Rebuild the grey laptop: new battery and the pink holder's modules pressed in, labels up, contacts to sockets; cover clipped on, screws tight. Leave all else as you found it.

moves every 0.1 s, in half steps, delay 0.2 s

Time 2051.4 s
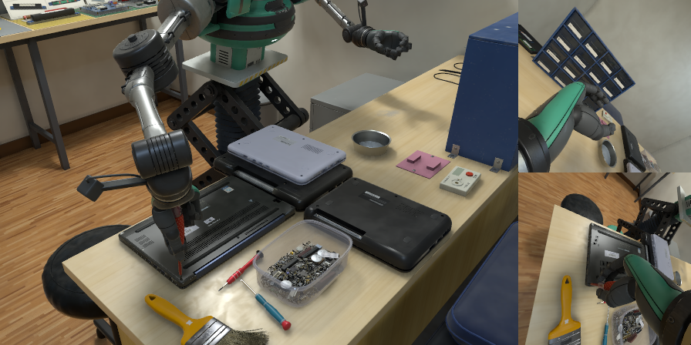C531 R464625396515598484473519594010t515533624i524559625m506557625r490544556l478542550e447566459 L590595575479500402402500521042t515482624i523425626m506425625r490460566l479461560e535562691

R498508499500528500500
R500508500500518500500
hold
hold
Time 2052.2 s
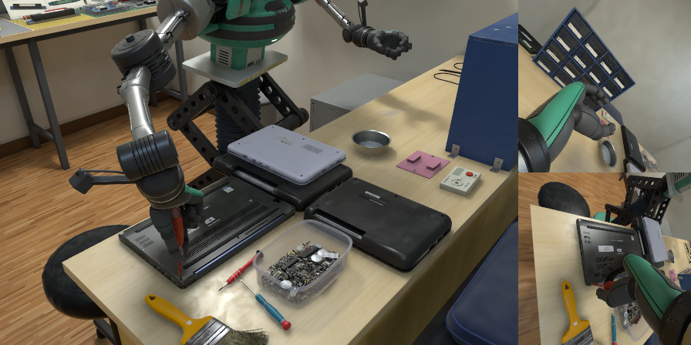C531 R463625395511598481498519598010t515533624i524559625m506557625r490544556l478542550e446566459 L590595575478500402402500522042t515482624i523425626m506425625r490460566l479461560e535562691

R500510497502518501500
hold
hold
R498502499t502521492
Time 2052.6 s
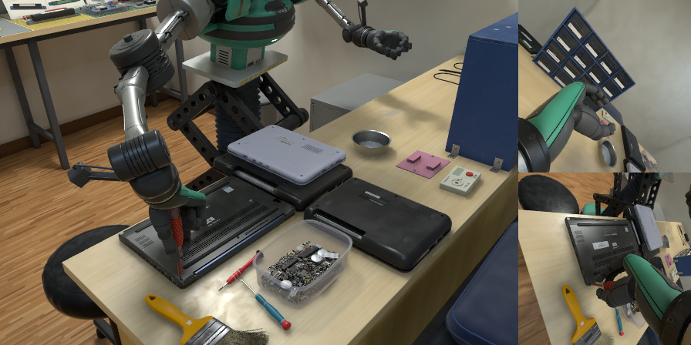C531 R463625395508598480513519597010t515533624i524559625m506557625r490544556l478542550e445566459 L590595575479500402402500521042t515482624i523425626m506425625r490460566l479461560e535562691

R497492500t502520492i498491497
R498486499t501519493m500494497
R500482500
Rt501518494m500494498
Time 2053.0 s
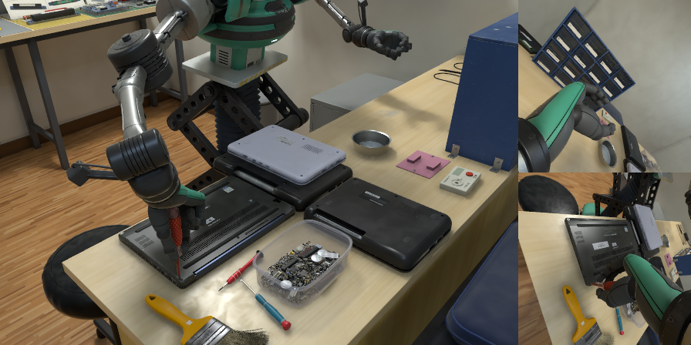C531 R463624395508598480513519597010t516533624i524559625m506557625r490544556l478542550e444565460 L590594574478500402402500522042t515482624i523425626m506425625r490460566l479461560e535562691

Ri499492498
hold
R500500500
hold
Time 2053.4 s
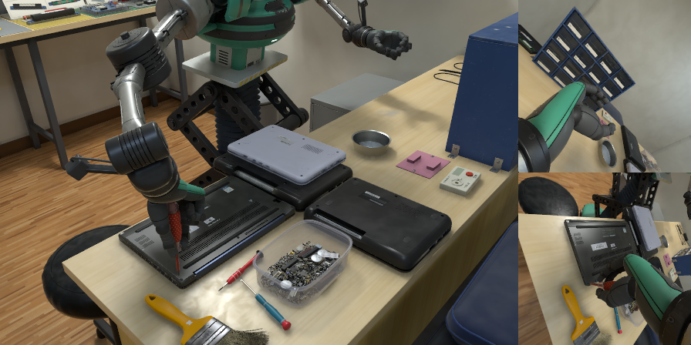C531 R463622395508598480513519597010t516533624i524559626m506557625r490544556l478542550e444564460 L590594575479500402402500521042t515482624i523425626m506425625r490460566l479461560e535562691

R500498500498492499500
R499498502497456500500t500518494
R500500503497416500500
R500500503497396500500
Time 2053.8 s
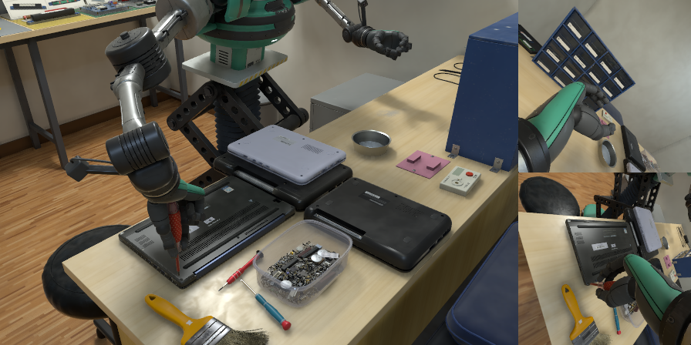C531 R463622395509597480507520598010t516533624i525559626m506557625r490544556l478542550e443564460 L590594575479500402402500521042t515482624i523425626m506425625r490460566l479461560e535562691

R500500503497394500500
R497502503497394500500
R499502502498392499500
R499500502498392499500
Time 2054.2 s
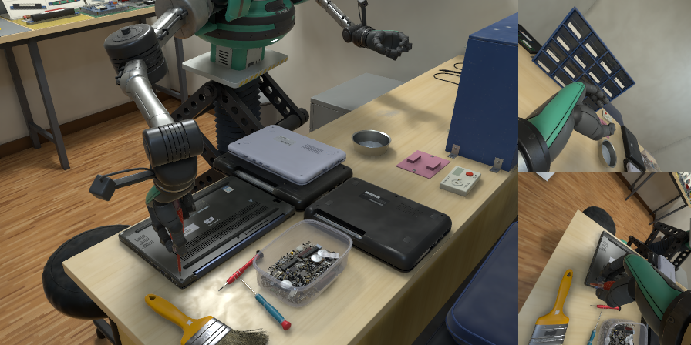C531 R463622396521597490440521577010t516533624i525559626m506557625r490544556l478542550e443562459 L590595575479500402402500521042t515482624i523425626m506425625r490460566l479461560e535562691

R500500503498392499500
R500500503500392500500
R500500500501394498500
R501500498501394498500
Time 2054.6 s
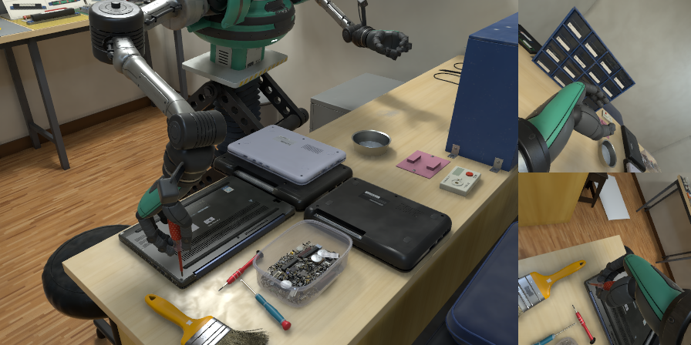C531 R463623397523597508403522511010t516533624i525559626m506557625r490544556l478542550e435552461 L590594575478500402402500522042t515482624i523425626m506425625r490460566l479461560e535562691

R501500498501394498500
R501500498501394498500
R503498497500392497500e485450521
R503498497500392497500
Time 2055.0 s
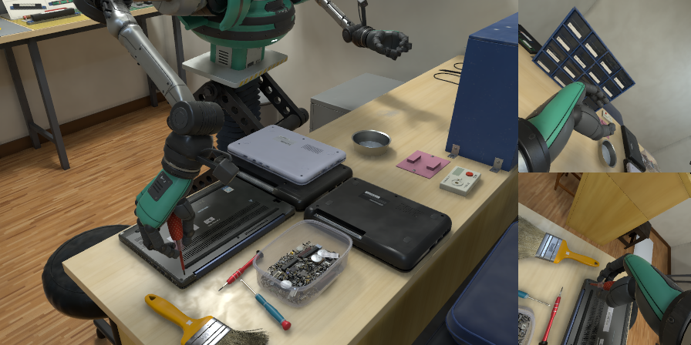C531 R463623397511596524424524440010t516533624i525559626m506557625r490544556l478542550e433534463 L590595575479500402402500521042t515482624i523425626m506425625r490460566l479461560e535562691

R503498497500394497500
R504500498500394500500
R507498498500400500500
R503498497498436499500
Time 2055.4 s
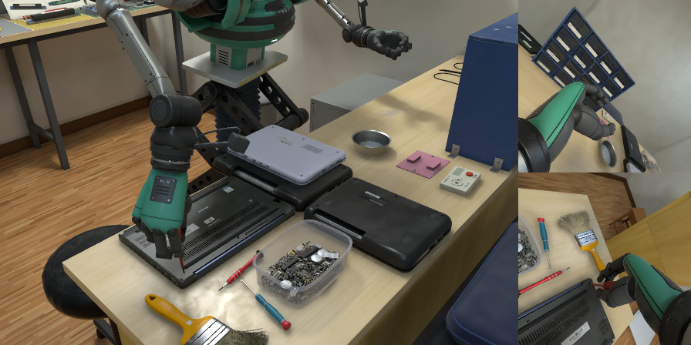C531 R463623397491596527489526404010t516533624i525559626m506557625r490544556l478542550e430525468 L590594575478500402402500522042t515482624i523425626m506425625r490460566l479461560e535562691

R500498497498476499500
hold
hold
hold
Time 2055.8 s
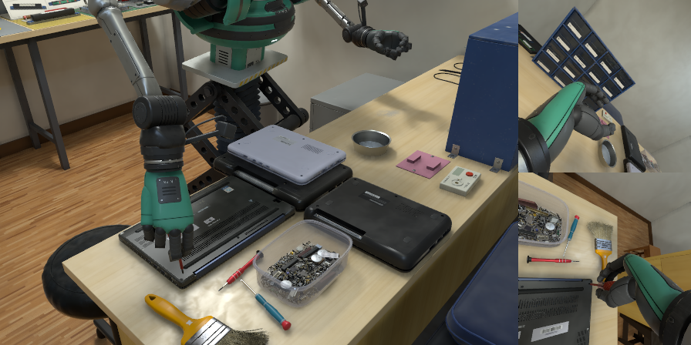C531 R463623396482596521526526407010t516533624i525559626m506557625r490544556l478542550e428524469 L590594575478500402402500522042t515482624i523425626m506425625r490460566l479461560e535562691

hold
R498502490
R497506482
R497508485
R499506494
hold
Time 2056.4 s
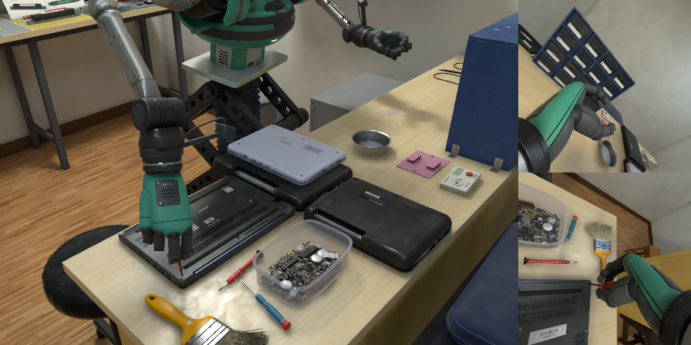C531 R463624394482596521526526407010t516533624i525559626m506557625r490544556l478542550e428526469 L590594575479500402402500521042t515482624i523425626m506425625r490460566l479461560e535562691

R499504502
hold
hold
R499502502
R497500503
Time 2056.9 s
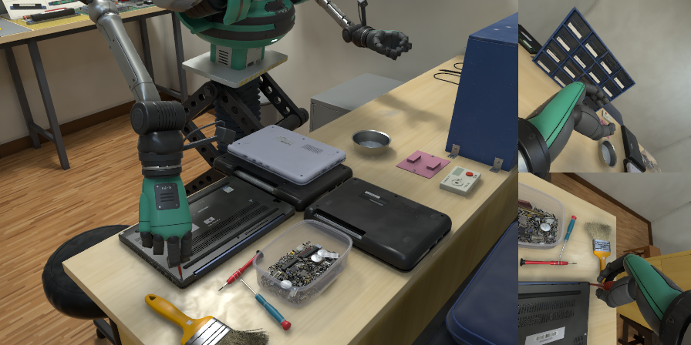C531 R462624394482596521526525407010t516533624i525559626m506556625r490544556l478542550e428527468 L590595575479500402402500521042t515482624i523425626m506425625r490460566l479461560e535562691

hold
hold
hold
R500502500500508500500
R499502502500524500500
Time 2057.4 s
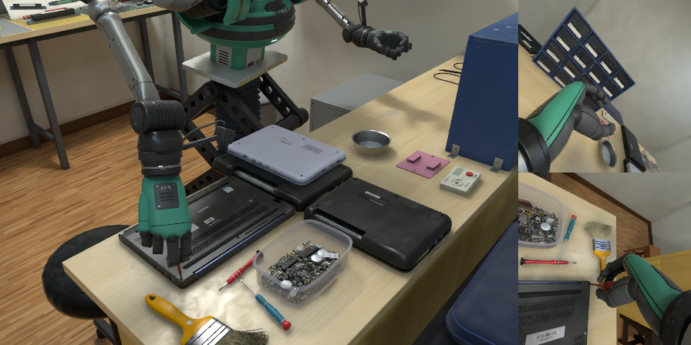C531 R462624394482596521526525407010t516533624i525559626m506557625r490544556l478542550e428527468 L590594575479500402402500521042t515482624i523425626m506425625r490460566l479461560e535562691

R499504502500536500500
R497504500502538501500
R497504500502540501500
R497506500500540500500
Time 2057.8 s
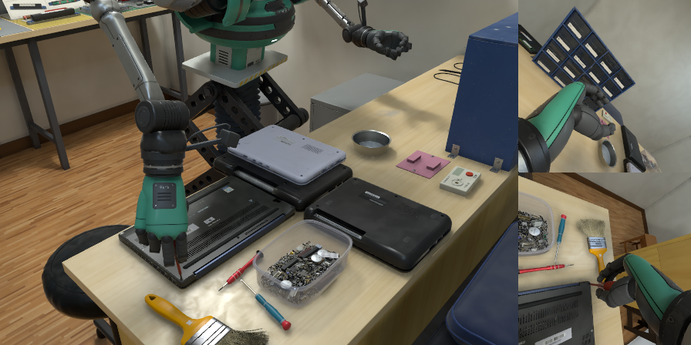C531 R462624394486596524508525404010t516533624i525558626m506557625r490544556l478542550e429526468 L590594575478500402402500522042t515482624i523425626m506425625r490460566l479461560e535562691

R499506502501540498500
R499506502503540500500
R499506502502532501500
hold
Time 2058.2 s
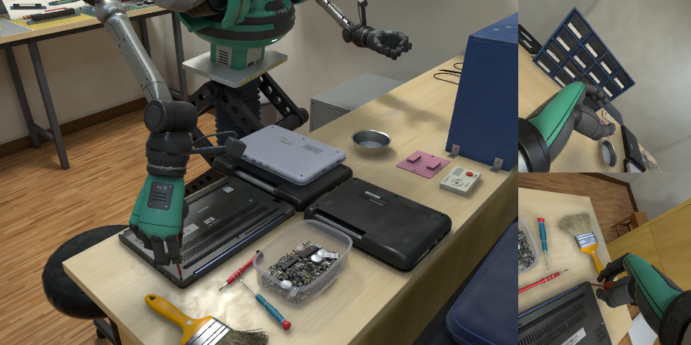C531 R462624394494596527481525405010t516533624i525558626m506557625r490544556l478542550e430527467 L590595575479500402402500521042t515482624i523425626m506425625r490460566l479461560e535562691

R500506500500504500500
R500506500t501517494i498492497m499494497
hold
hold
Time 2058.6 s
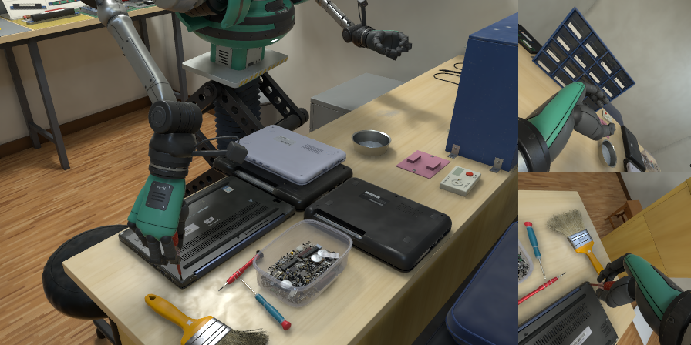C531 R462624394496596527471525408010t516533624i525558626m506556625r490544556l478542550e431528466 L590595575479500402402500521042t515482624i523425626m506425625r490460566l479461560e535562691

hold
hold
R500504500500508500500
R500504500500522500500
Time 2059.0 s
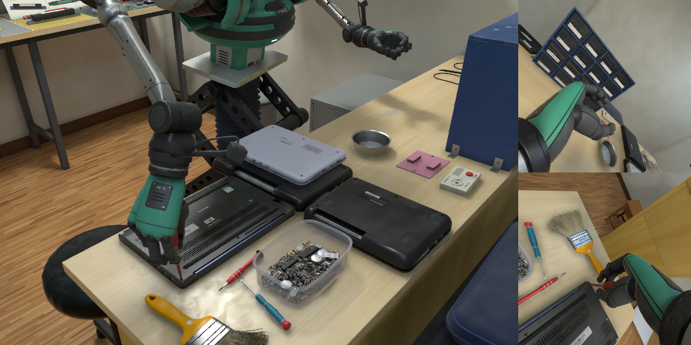C531 R462624394496596527471525408010t516532624i525558625m506556625r490544556l478542550e431528466 L590595575479500402402500521042t515482624i523425626m506425625r490460566l479461560e535562691

R499506502501534498500
R499506502503540500500
R502504501502540501500
R500504500500540500500
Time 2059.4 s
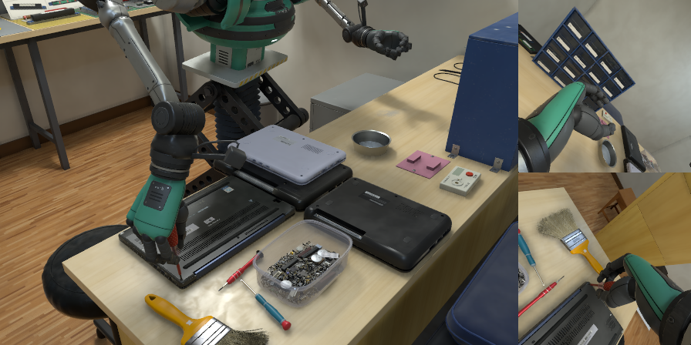C531 R462624394502596528455525414010t515532624i525558625m506556625r490544556l478542550e431529465 L590594575478500402402500522042t515482624i523425626m506425625r490460566l479461560e535562691

R499506502500540500500
R499506502500540500500
R499506502502534501500
hold
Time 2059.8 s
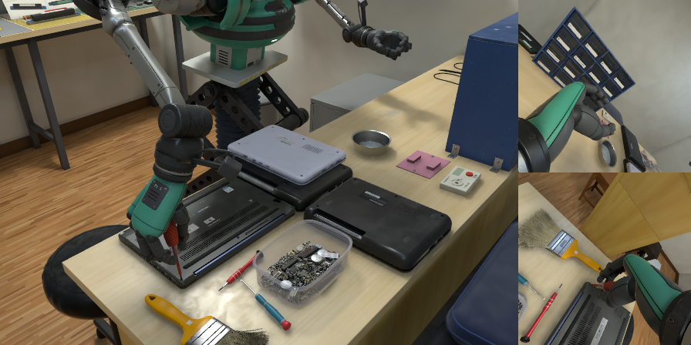C531 R462624394509596526433525430010t515532624i525558625m505556625r490544556l478542550e432533464 L590594575479500402402500521042t515482624i523425626m506425625r490460566l479461560e535562691

R500506500501506498500
hold
R502506501500500500500
hold
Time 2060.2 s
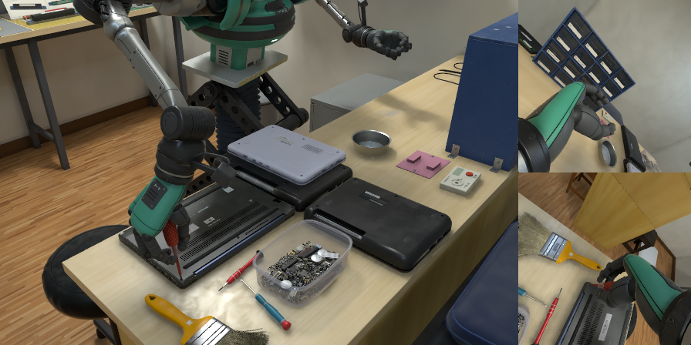C531 R462624395512596525425526439010t515532624i525558625m505556625r490544556l478542550e433535463 L590595575479500402402500521042t515482624i523425626m506425625r490460566l479461560e535562691

hold
R500506500500506500500
R499506502500522500500
R499506502501534498500
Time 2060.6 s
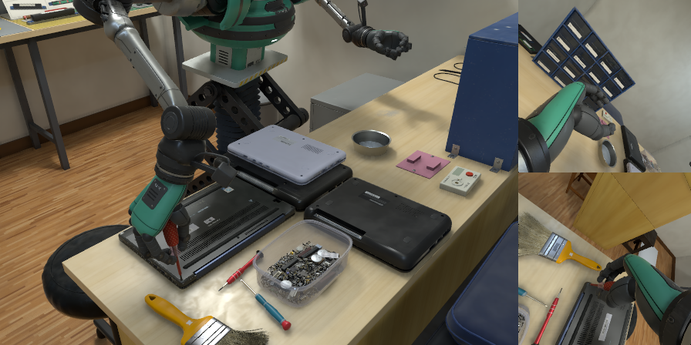C531 R462624395512596525425525439010t515532624i525558625m505556625r490544556l478542550e433535463 L590595575479500402402500521042t515482624i523425626m506425625r490460566l479461560e535562691

R499506502501540498500
R500506503502540501500
R500506503502540501500
R499504502500540500500
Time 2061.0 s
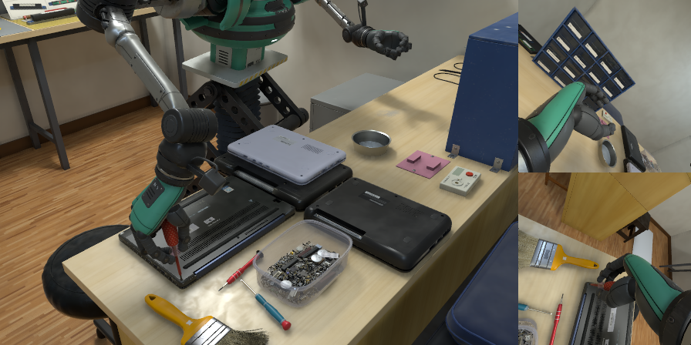C531 R462624395518596521412526459010t515532624i525558625m505556625r490544556l478542550e433538463 L590594575479500402402500521042t515482624i523425626m506425625r490460566l479461560e535562691

R499506502500540500500
R500506500501532498500
R500506500501518498500t503517494i497492497m500495498
hold
